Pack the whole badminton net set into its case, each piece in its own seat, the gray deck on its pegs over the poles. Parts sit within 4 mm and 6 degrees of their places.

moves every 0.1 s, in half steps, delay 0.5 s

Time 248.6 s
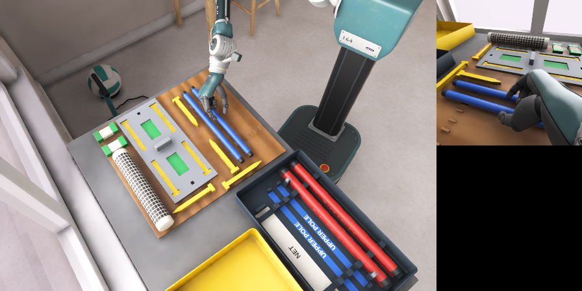C560 R494740419532579447419495442013t515526624i515566625m506543574r490540566l478539559e506676536

hold
hold
hold
R503500501498500501500l501500500
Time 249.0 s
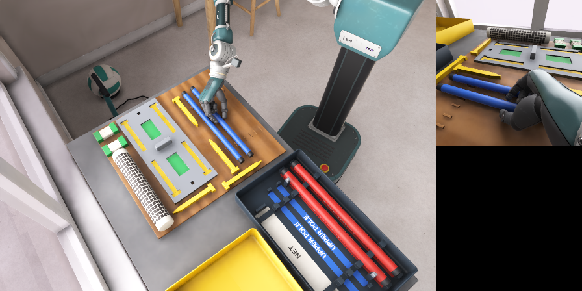C560 R494745419532579447419495442012t515527624i515566625m506543574r490540566l478539560e505678535

hold
hold
hold
Rt499503501i500494500
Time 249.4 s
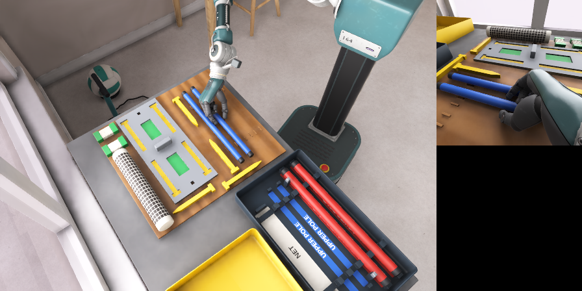C560 R494745419532579448419495442013t515527624i515567626m506543574r490540566l479539560e505678535

hold
Rt499504500i500494500
Rt499506500i500498500
Rt499506499i500499499
Rt500501500i501497499
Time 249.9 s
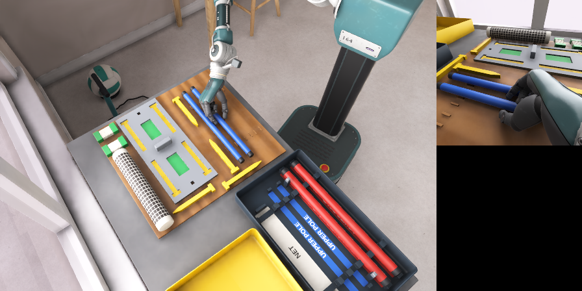C560 R494745419532579447419494442013t515527624i515566626m506543574r490540566l479539560e505678535

Rt500504498i501491498m500500499r500500499l500500499
Rt500508497i502487497m500500497r500500497l500500498
Rt500512496i502485495l500500497
Ri502486496m500500497r500500497
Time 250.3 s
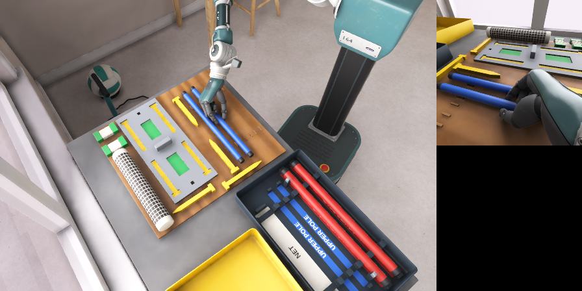C560 R494745419532579447419494442007t516531625i515563626m506543574r490540566l479539560e505678535

R504490500m500500497r500500497l501500497
R504474500m500500497r500500497
R509450491500500500500t501510497i502488496m500500497r500500497l501501498
R515430478t501506499i501492498m500500497r500500497l500500498
R531426457502500499500i501493498m500500497r500501498l500501498
